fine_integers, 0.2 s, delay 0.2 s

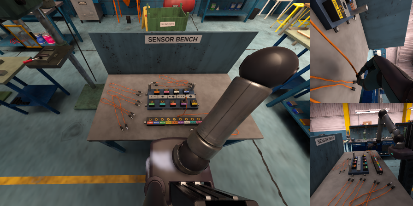R 359 -350 94, 5 -60 -80, 100 -2 8, 2, tips 13 36 125, 16 59 126, 7 46 63, -11 43 56, -22 42 51. Base. Head 0 57. Camera 12 152 763, 54 0 -84, 0 -100 0
35945,-34993,9429,18724,17819,-5488,163,1286,3557,12462,1615,5879,12578,675,4559,6302,-1055,4326,5555,-2217,4199,5104,0,0,0,0,10002

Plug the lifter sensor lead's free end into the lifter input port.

34951,-31395,18630,19963,18973,-1032,0,1705,5508,11825,1948,4014,11879,672,4473,6357,-1032,4276,5565,-2161,4154,5162,-7,-17,1,0,10002
